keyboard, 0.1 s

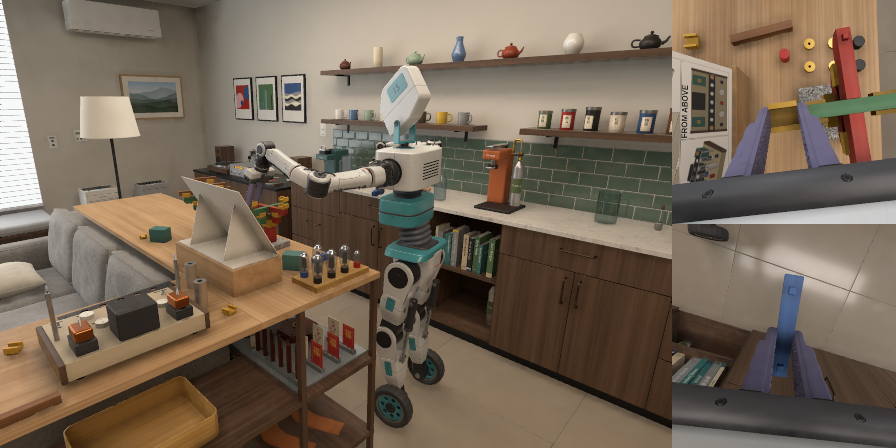R 259 522 2482, 0 100 0, -81 0 59, 19. L -362 430 1786, -31 92 25, 62 0 79, 33. Base. Camera 661, 0 28 96, 100 0 0

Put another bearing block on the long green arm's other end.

R> x11 L> f2 x12
